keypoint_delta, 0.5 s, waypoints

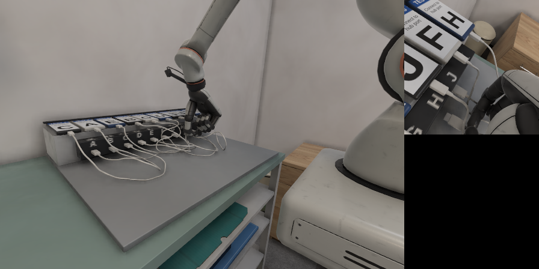R -27 213 720, -24 96 -14, 66 27 71, 0, tips 25 60 155, 27 77 157, 10 64 88, -14 61 78, -32 60 71. Base. Camera 254, 1 27 96, 100 -5 0

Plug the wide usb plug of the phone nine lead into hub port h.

R499500505t501509495i501491495m500500501r500500499l501500501 B500500500
